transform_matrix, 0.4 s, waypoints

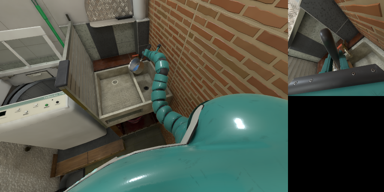R 867 -297 373, 93 12 -36, -12 -81 -58, 20. Camera 151 -28 850, 53 -19 -83, -34 -94 0
matrix: 0.358 -0.117 0.926 0.867 -0.580 -0.806 0.122 -0.297 0.732 -0.581 -0.356 0.373; gripper: 0.020

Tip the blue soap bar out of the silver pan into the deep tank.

matrix: 0.383 0.002 0.924 0.861 -0.347 -0.927 0.146 -0.321 0.856 -0.376 -0.354 0.321; gripper: 0.000
